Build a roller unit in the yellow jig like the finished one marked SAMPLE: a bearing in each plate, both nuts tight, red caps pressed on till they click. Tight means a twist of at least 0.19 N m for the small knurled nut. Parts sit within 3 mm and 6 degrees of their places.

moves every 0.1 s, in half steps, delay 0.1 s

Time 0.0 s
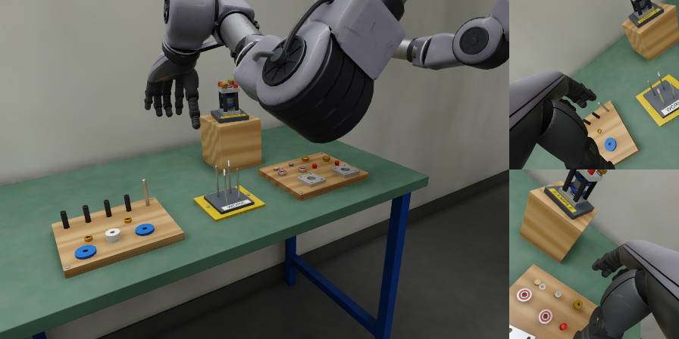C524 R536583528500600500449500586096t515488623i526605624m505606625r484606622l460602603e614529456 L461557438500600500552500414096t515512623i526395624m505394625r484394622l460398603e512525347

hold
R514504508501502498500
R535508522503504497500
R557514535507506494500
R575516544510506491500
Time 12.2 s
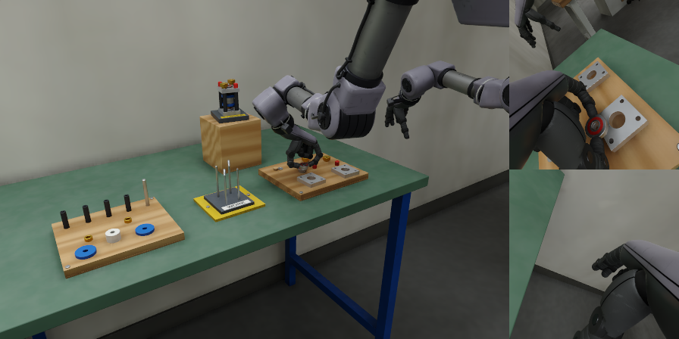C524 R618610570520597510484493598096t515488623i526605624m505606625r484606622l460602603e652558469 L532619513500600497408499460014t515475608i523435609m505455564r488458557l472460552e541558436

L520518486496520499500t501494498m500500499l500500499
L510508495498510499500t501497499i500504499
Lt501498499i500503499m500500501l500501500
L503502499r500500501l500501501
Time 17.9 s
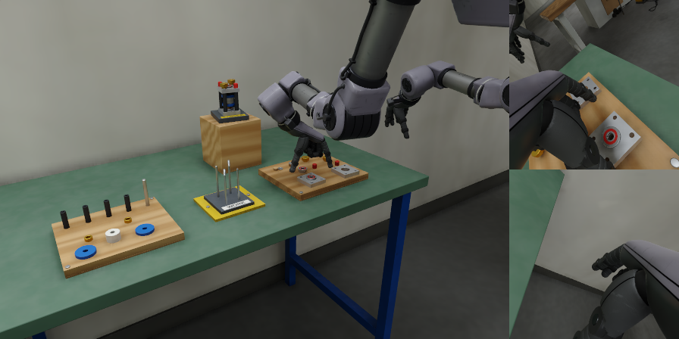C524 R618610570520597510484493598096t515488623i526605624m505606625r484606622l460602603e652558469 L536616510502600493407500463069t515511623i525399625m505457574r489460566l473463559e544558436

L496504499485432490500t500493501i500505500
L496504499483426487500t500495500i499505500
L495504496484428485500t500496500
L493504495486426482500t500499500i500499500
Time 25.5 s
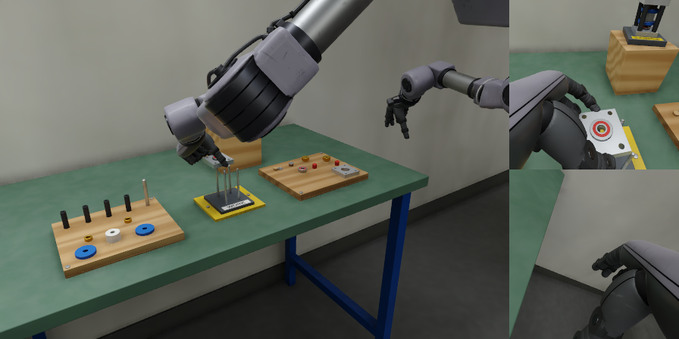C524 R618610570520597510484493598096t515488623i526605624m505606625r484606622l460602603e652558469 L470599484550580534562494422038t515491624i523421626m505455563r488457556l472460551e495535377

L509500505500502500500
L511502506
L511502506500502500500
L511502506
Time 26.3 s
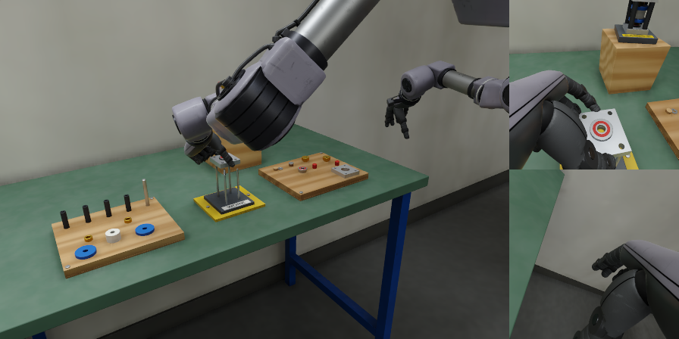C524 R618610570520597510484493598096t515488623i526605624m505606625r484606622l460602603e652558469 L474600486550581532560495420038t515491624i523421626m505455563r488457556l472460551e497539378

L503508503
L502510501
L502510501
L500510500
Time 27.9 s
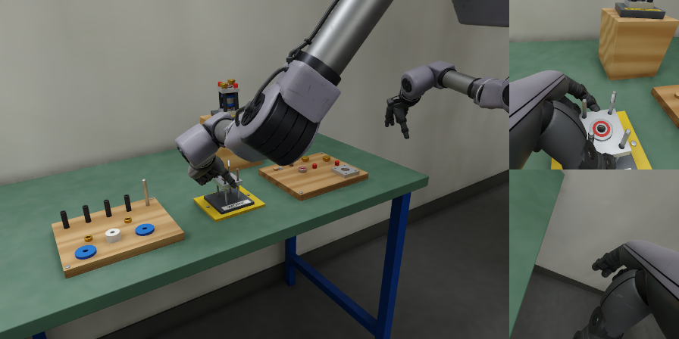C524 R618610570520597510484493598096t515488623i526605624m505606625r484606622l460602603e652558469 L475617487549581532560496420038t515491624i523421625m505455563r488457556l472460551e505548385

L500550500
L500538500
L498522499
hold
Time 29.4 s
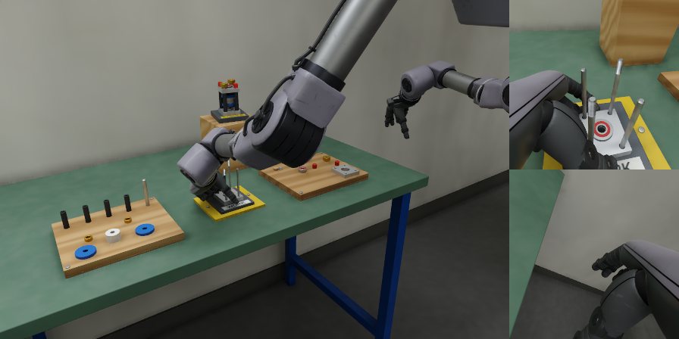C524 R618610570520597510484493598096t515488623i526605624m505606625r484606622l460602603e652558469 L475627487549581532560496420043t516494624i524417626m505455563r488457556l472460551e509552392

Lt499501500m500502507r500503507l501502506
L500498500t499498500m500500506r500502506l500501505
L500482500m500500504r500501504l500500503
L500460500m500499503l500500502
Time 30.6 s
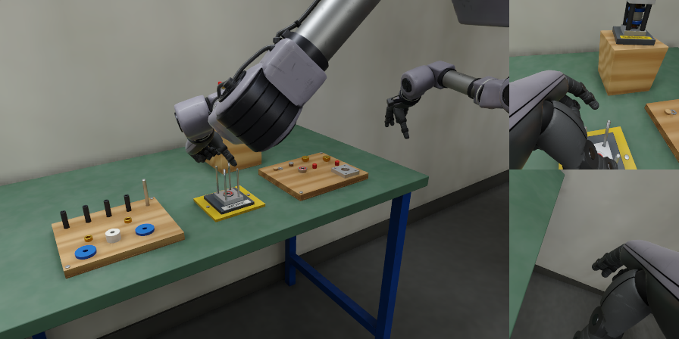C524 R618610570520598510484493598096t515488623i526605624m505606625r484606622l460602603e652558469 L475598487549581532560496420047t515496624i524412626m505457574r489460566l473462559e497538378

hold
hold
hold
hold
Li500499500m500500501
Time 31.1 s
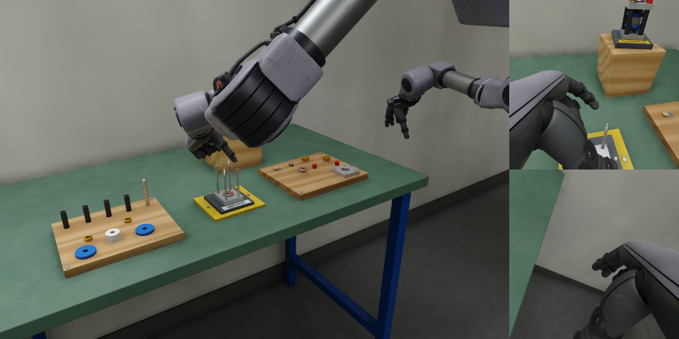C524 R618610570520597510484493598096t515488623i526605624m505606625r484606622l460602603e652558469 L475596487549581532560496420047t515496624i524412626m505457574r489460566l473462559e496537378

Lt500503501i500495501m500499512
Lt500509500i501491501m500485535
Lt500513499i501487499m500463546
Lt501512498i501489498m500443535
Lm500454515
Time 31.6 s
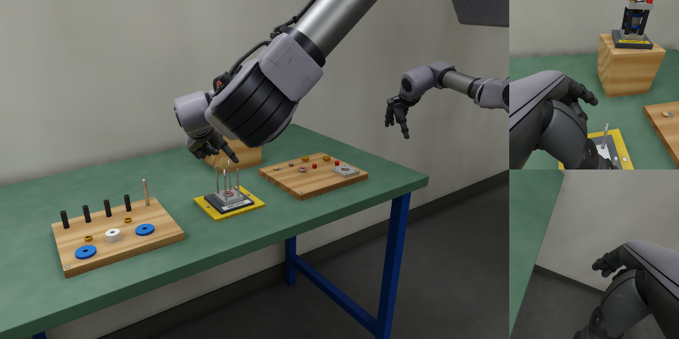C524 R618610570520597510484493598096t515488623i526605624m505606625r484606622l460602603e652558469 L475596487549581532560496420069t515505625i525401626m505442611r489460566l473462559e496537378

Lm500473501
Lt500501500
hold
L488494498499502504500t500497501i500503501m500504500
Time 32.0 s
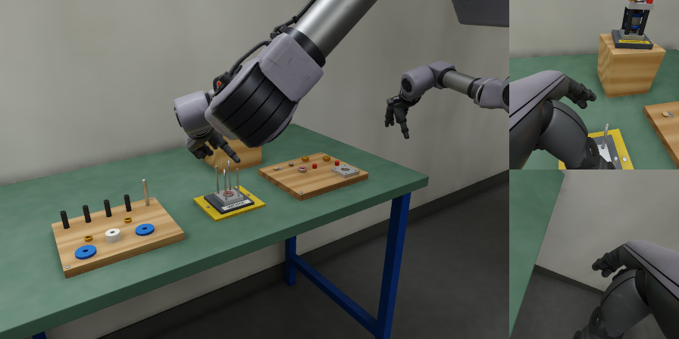C524 R618610570520597510484493598096t515488623i526605624m505606625r484606622l460602603e652558469 L475596487549581532560496420096t515512623i526395625m505395625r489460566l473462559e496537378

L468484494495504509500t500493502i499507501m500508501
L443482491492506516500t500490501i499510500m500511500
L423488490488510525500t500489501i499509500m500511500
L409496487486512531500t499490500m500511500
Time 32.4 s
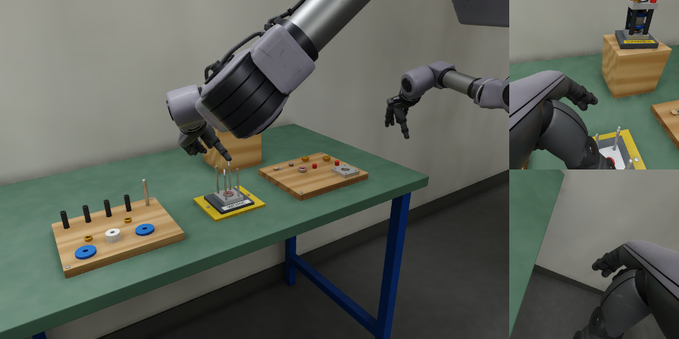C524 R618610570520598510484493598096t515488623i526605624m505606625r484606622l460602603e652558469 L468594486545585528558497419088t516505625i525403627m505402626r489460566l473462559e492533378

L405502485487512534500t499490499i500505499m500510500
L403506485487512536500t500491500i499508500m500511500
L407510486487512536500t500490500i499510500m500511500
L409516485489512534500t500490500i499510500m500511500
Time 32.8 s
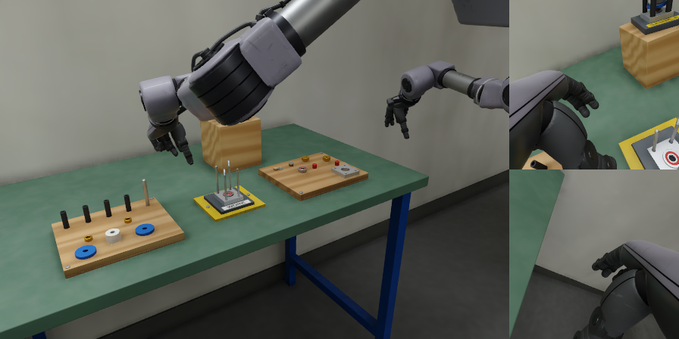C524 R618610570520597510484493598096t515488623i526605624m505606625r484606622l460602603e652558469 L447595482525596516550502414063t515492624i524412626m505416625r489460566l473462559e489531385

L411522486489512534500t500490500i499510500m500510500
L424526486491510531500t500491500i499510500m500505500
L443528491494506521500t500491500m500505500
L466524494498502512500t500497500i499506500m500504500
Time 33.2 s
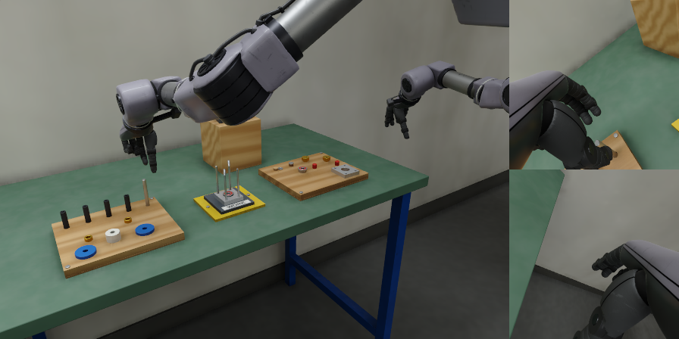C524 R618610570520597510484493598096t515488623i526605624m505606625r484606622l460602603e652558469 L428599479502600507542506409039t515480625i523425626m505428625r489460566l473462559e489534394

Lt500496500i500505500
L497504501t500495499i500505499m500503499
L500502500500500500500t500499500i500501500m500501500
Lt500499500
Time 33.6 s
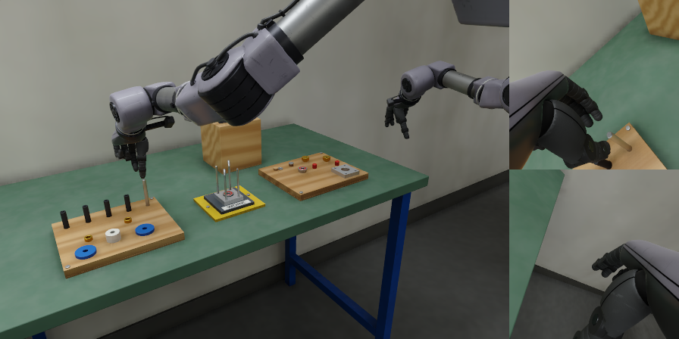C524 R618610570520597510484493598096t515488623i526605624m505606625r484606622l460602603e652558469 L423602478497600506540507409027t515474624i522433626m505433625r489460566l473462559e490536398

Lt500501500i500499500
L503510503
L506526507
L506536507
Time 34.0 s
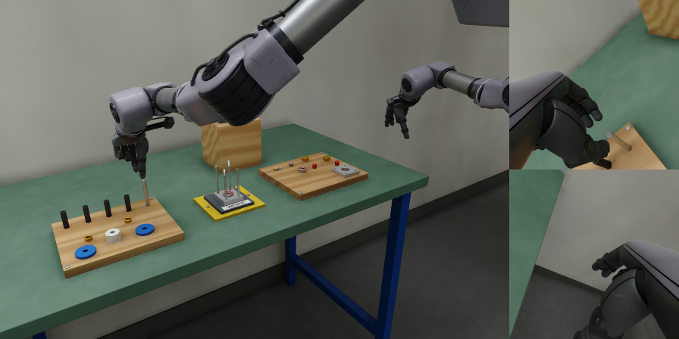C524 R618610570520597510484493598096t515488623i526605624m505606625r484606622l460602603e652558469 L423603478497600506540507409026t515474624i522432625m505433625r489460566l473462559e490536398

L503538503
L500528500
L500514500
hold
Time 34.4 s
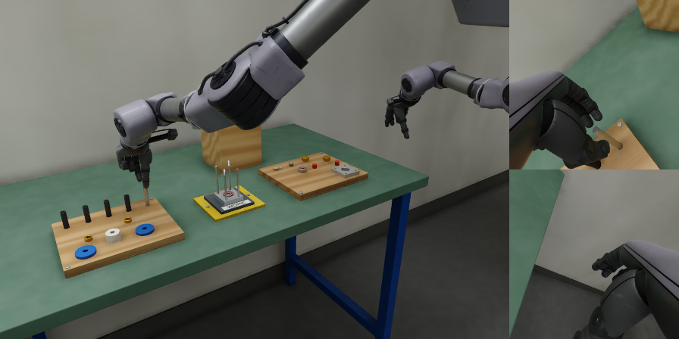C524 R618610570520597510484493598096t515488623i526605624m505606625r484606622l460602603e652558469 L424610479498600506540507409027t515474624i522432625m505433625r489460566l473462559e493539403

L500500500
hold
Lt500497500i500503500m500504500
Lt500495500i500505500m500505500
Lm500505500
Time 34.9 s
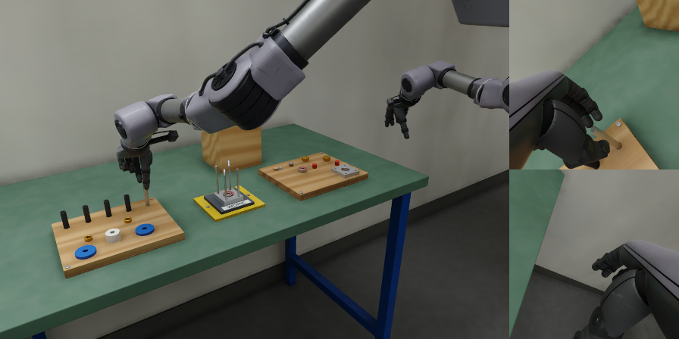C524 R618610570520597510484493598096t515488623i526605624m505606625r484606622l460602603e652558469 L424610479497600506540507409025t515473624i522433625m505434625r489460566l473462559e493539403

Lt500496500i500505500m500505500
Lt500496500i500505500m500505500
Lt500496500i500505500m500505500
Lt500496500i500505500m500506500
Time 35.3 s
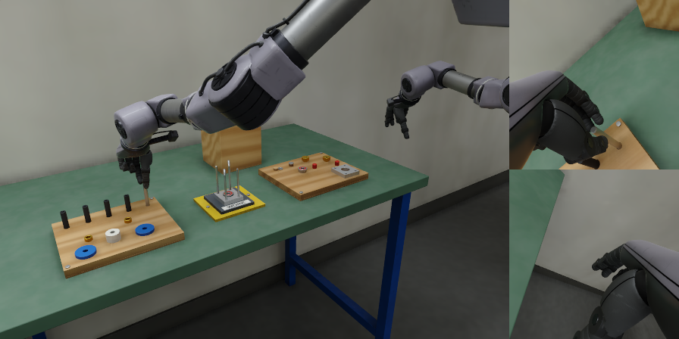C524 R618610570520597510484493598096t515488623i526605624m505606625r484606622l460602603e652558469 L424610479497600506540507409013t515468624i522440625m505441626r489460566l473462559e493539403

Lt500496500i499505500m500506500
Lt500496500i499506500m500506500
Lt500499500i500503500m500502499
Lt501493498i500503499m500503498r500500499
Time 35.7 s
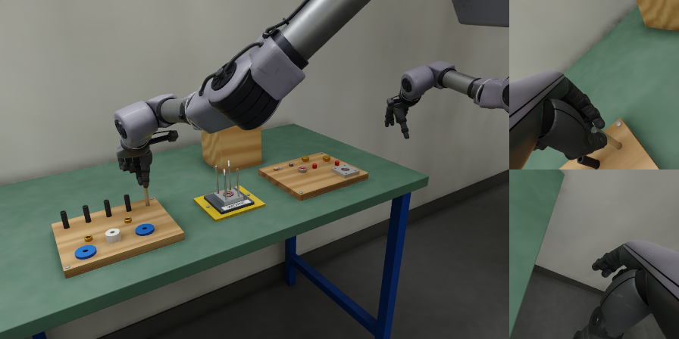C524 R618610570520597510484493598096t515488623i526605624m505606625r484606622l460602603e652558469 L424610479497600506540507409004t515465625i521445626m505447626r489460566l473462559e493539403

Lt501487495i500504497m500505496r500500497l500500498
Lt501488496m500505497
Lt501488496i500506497m500506497r500500497l500500497
L500492500t501490497m500506498r500500497
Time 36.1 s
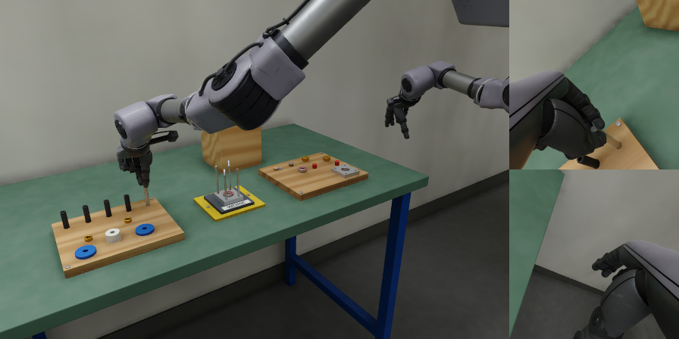C524 R618610570520597510484493598096t515488623i526605624m505606625r484606622l460602603e652558469 L424611479497600506540507409001t515462624i521445625m505447625r489460564l473462558e493539403

L500482500r500500497l500500498
L498472499r500500497l500500498
L499468502
L499474502r500499497l500499498
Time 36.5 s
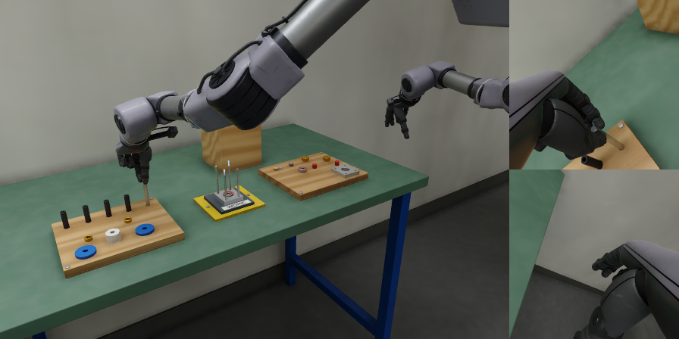C524 R618610570520598510484493598096t515488623i526605624m505606625r484606622l460602603e652558469 L424607479497600506540507409001t515463624i521445625m505448625r489460560l473462555e492538401

L500486500
hold
Li499507498r500499499l500499498
hold
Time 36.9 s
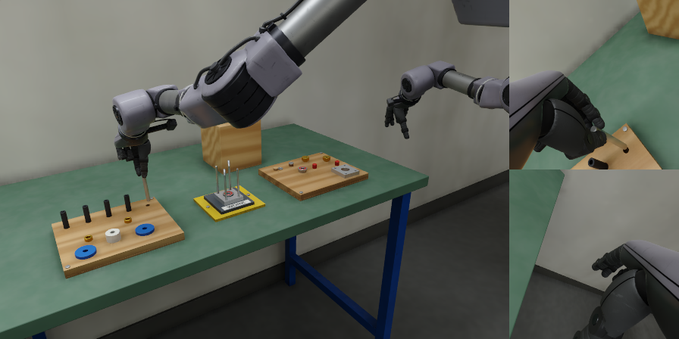C524 R618610570520597510484493598096t515488623i526605624m505606625r484606622l460602603e652558469 L424604479497600506540507409001t516463624i521445625m505448625r488459557l473461553e491537399

L508490501500508500500
L522474504499518502500t500489496r500498499l500499499
L538462506499534502500
L557458509500550500500t500488496
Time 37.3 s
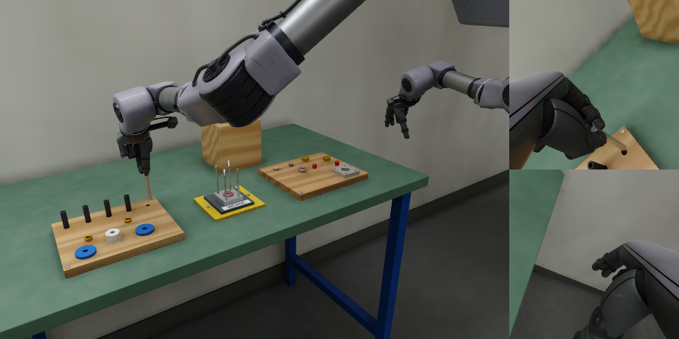C524 R618610570520597510484493598096t515488623i526605624m505606625r484606622l460602603e652558469 L426601479497600506534507406001t515463624i521446625m505448625r488458556l472460551e490536397

L569456509500560500500t501487496m500506497
L575458511499566502500t501485495i499508497m500507496
L579460513500568500500i499509497
L577462512498564499500
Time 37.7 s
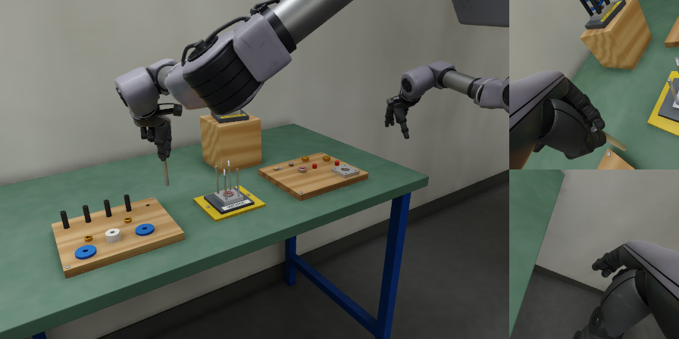C524 R618610570520598510484493598096t515488623i526605624m505606625r484606622l460602603e652558469 L440592481497600506493506400000t515462624i521446625m505448625r488457555l472460551e485529391

L579462513500566500500
L579466513500566500500
L579468513500564500500
L580470513500564500500
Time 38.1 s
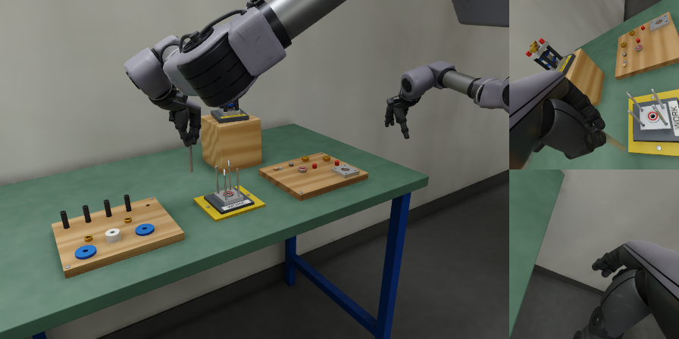C524 R618610570520597510484493598096t515488623i526605624m505606625r484606622l460602603e652558469 L457585484499600507448505415000t515462624i521446626m505448625r488457555l472460551e484527393

L577480512500558500500
L574492513500548500500i499511496m500503499
L557524509498532499500
L526568504
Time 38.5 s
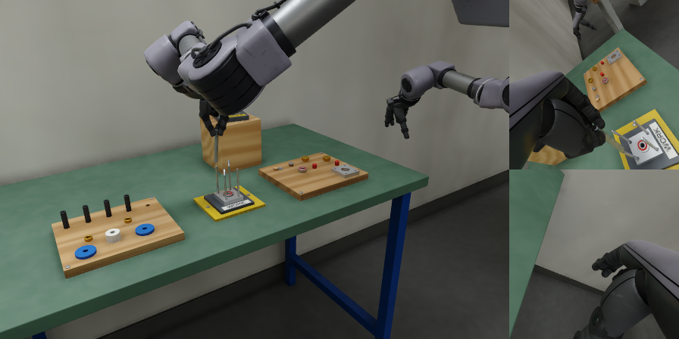C524 R618610570520597510484493598096t515488623i526605624m505606625r484606622l460602603e652558469 L473580486501600507417505444000t514461624i521445626m505451624r488457555l472460551e487533400

L506588500
L500582500
L499556502
L499530502
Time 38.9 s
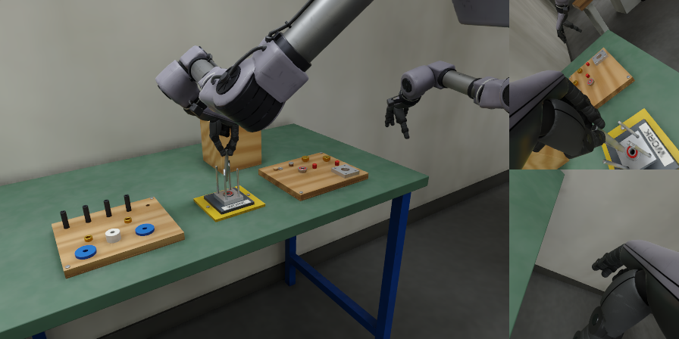C524 R618610570520597510484493598096t515488623i526605624m505606625r484606622l460602603e652558469 L477596487502600506414505449000t514461624i521445626m505451624r488457555l472460551e495541406

L498510499
hold
hold
hold
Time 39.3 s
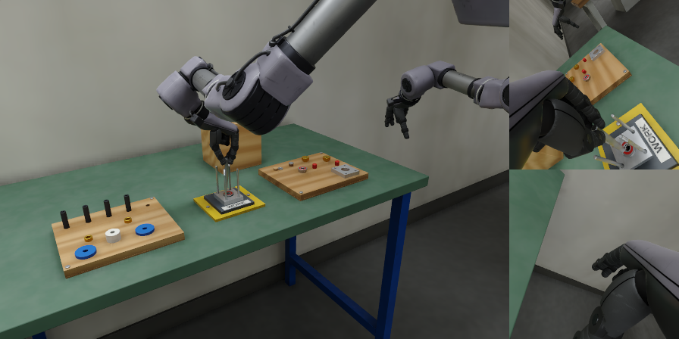C524 R618610570520597510484493598096t515488623i526605624m505606625r484606622l460602603e652558469 L477600487502600506414505449000t514461624i521445626m505451624r488457555l472460551e497543408

L499502502499500497500
L499508504493500489500t503486495i499512495m500502499
L498510506492500486500
L499508504
L500510500499500497500t502491497i499509497m500499501
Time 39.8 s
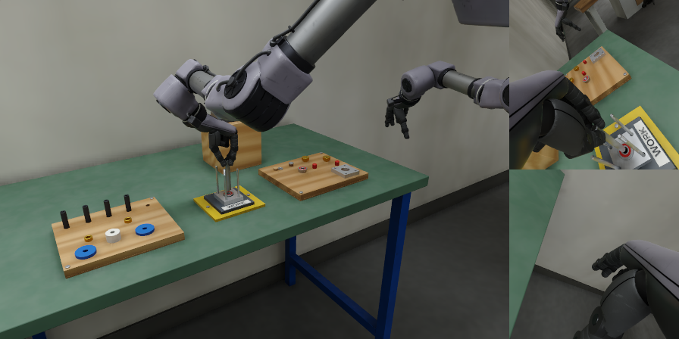C524 R618610570520597510484493598096t515488623i526605624m505606625r484606622l460602603e652558469 L477602487508600503415508448000t515461624i521445626m505451624r488457555l472460551e497543413

L500512500498500499500i499509496
L499510502i499510496
L500510500
L500510500
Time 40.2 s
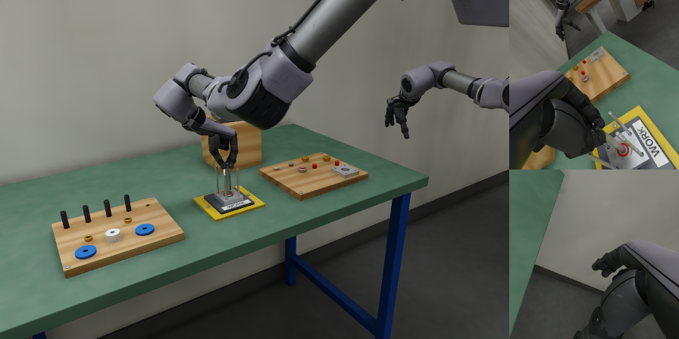C524 R618610570520597510484493598096t515488623i526605624m505606625r484606622l460602603e652558469 L477604488509600502415509448000t515461624i521444626m505450625r488457555l472460551e498543415

L500512500
L500512500
L500510500
L500506500
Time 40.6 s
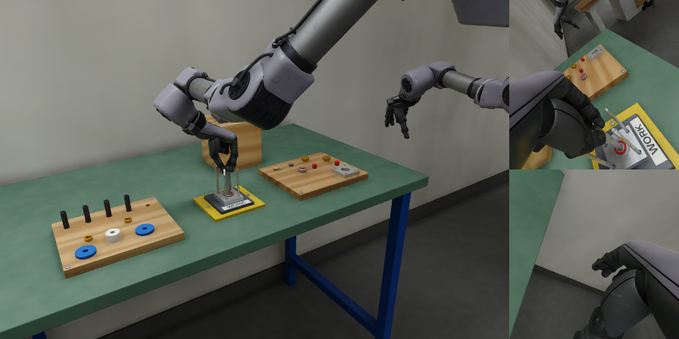C524 R618610570520597510484493598096t515488623i526605624m505606625r484606622l460602603e652558469 L477607487509600502415509448000t515461624i521444626m505450625r488457555l472460551e499544416

L500504500
hold
L500500500t501489496i499512495
hold
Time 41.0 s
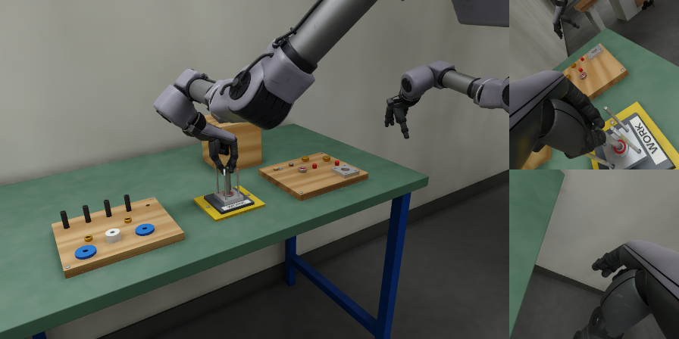C524 R618610570520597510484493598096t515488623i526605624m505606625r484606622l460602603e652558469 L477607488509600502415509448000t515461624i521444626m505450625r488457555l472460551e499544417

hold
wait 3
Lt502490497i499510496
Lt501496499i500504499
Lt500501500i500499500
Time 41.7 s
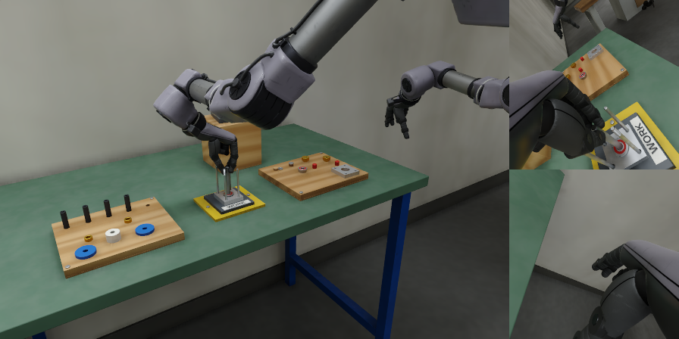C524 R618610570520597510484493598096t515488623i526605624m505606625r484606622l460602603e652558469 L477607488509600502415509448000t515461624i521444626m505450625r488457555l472460551e499544417

Lm500499500
Lt500501500
Lt500501500i500500499m500498500
Lt500502499i500499499m500496500
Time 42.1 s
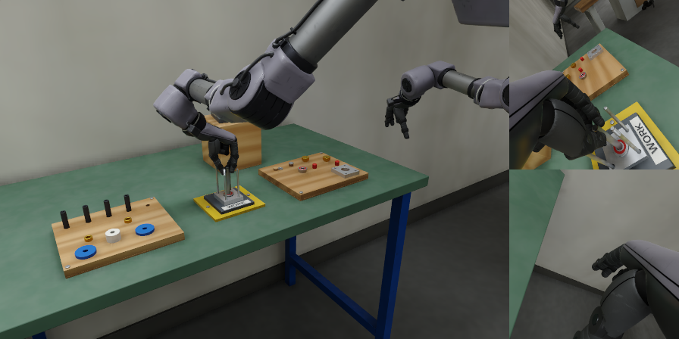C524 R618610570520597510484493598096t515488623i526605624m505606625r484606622l460602603e652558469 L477607488509600502415509448003t515463624i521442626m505450624r488457555l472460551e499544417

Lt500506500i501494500m500490501r500501502l500501502
Lt500510500i501490499m500484500r500501505l501502505
Lt500508501i501494500m500489501r500501505l501503505
Lt500503500r500501505l500501505
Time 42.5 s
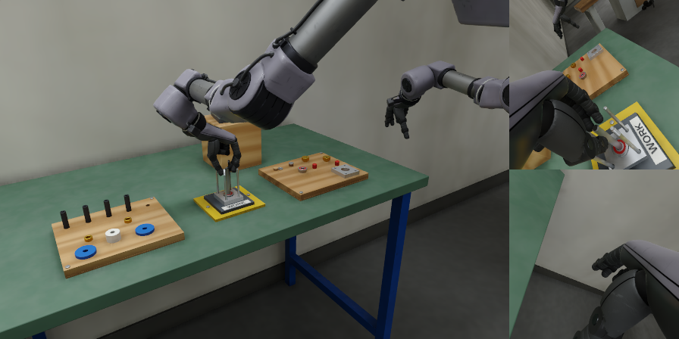C524 R618610570520597510484493598096t515488623i526605624m505606625r484606622l460602603e652558469 L477607488509600502415509448020t515471624i522435625m505437625r488458559l473462554e499544417

Lt500499500r500501505l500500504
Lt500499500r500501504
L501486498r500501503
L501466498l500500501
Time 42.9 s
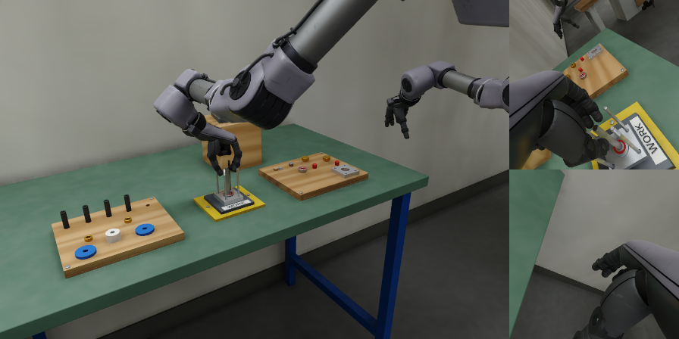C524 R618610570520597510484493598096t515488623i526605624m505606625r484606622l460602603e652558469 L477607488509600502415509448023t515472624i522434625m505434626r489459565l473462559e499544417

L500450500
L500446500
L500464500
L500486500
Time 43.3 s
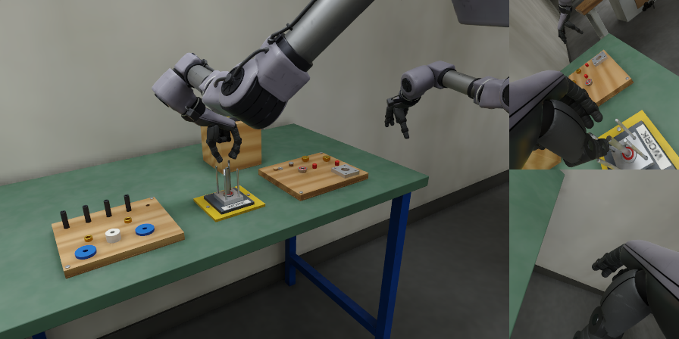C524 R618610570520598510484493598096t515488623i526605624m505606625r484606622l460602603e652558469 L477597487509600502415508448023t515472624i522434625m505434626r489460566l473462559e496542412

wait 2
L500500500
Lt500502501i500496501m500502498
Lt500513502i502485503m500513489
Lt500527501i503472501m500519472
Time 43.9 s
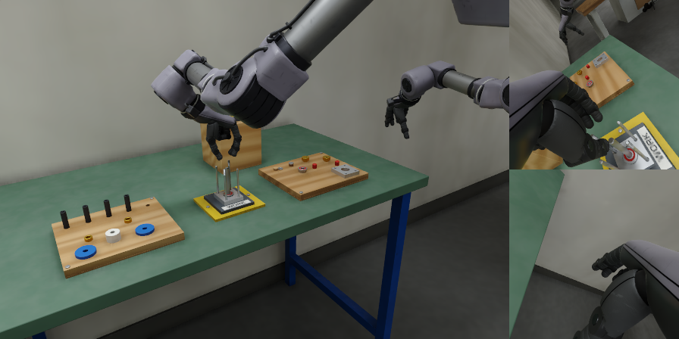C524 R618610570520597510484493598096t515488623i526605624m505606625r484606622l460602603e652558469 L477596488509600502415509448024t515473625i522433626m505435625r489460566l473462559e495541412

Lt500534498i503469498m500518460
Lt500527497i502477497m500508468
Lm500502480
Lm500500491
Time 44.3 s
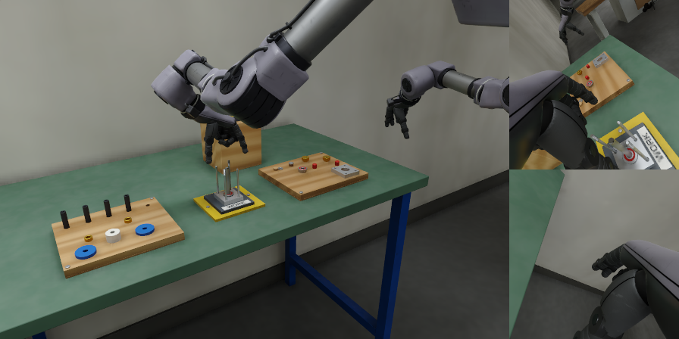C524 R618610570520597510484493598096t515488623i526605624m505606625r484606622l460602603e652558469 L477596488509600502415509448065t515507624i526398626m505457584r489460566l473462559e495541412

Lm500500495
hold
hold
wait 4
L489490494500490500500t500495501i500501500
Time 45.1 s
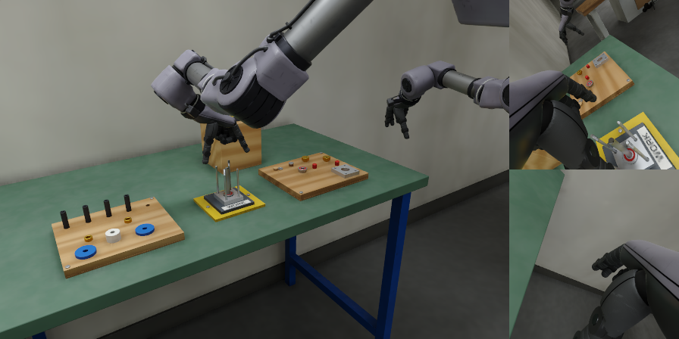C524 R618610570520597510484493598096t515488623i526605624m505606625r484606622l460602603e652558469 L477596488509600502415509448071t515512623i526396625m505456574r489460566l473462559e495541412

L478482490500474500500t500491502i499504501
L468486484499454502500t500489501i499507500
L463496480499434502500t500489500i499507499
L460504476499422502500t500490495i499506499
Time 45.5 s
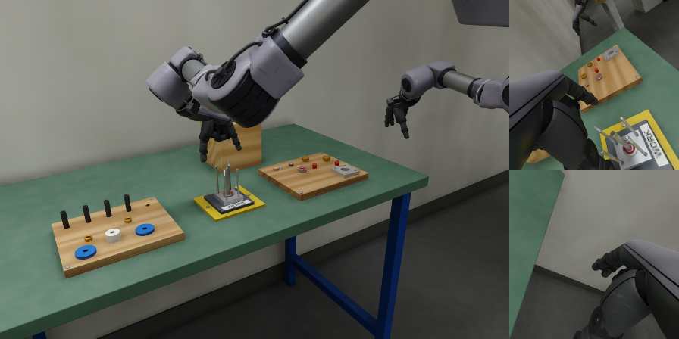C524 R618610570520598510484493598096t515488623i526605624m505606625r484606622l460602603e652558469 L473594486508600503426508433059t515504625i525403627m505456574r489460566l473462559e492538403

L458510476499418502500t500490490i499506496
L456514475499416504500t500490487i499508493
L457516477499416504500t500490488i499509488
L457516477501414503500t500490493i499509487
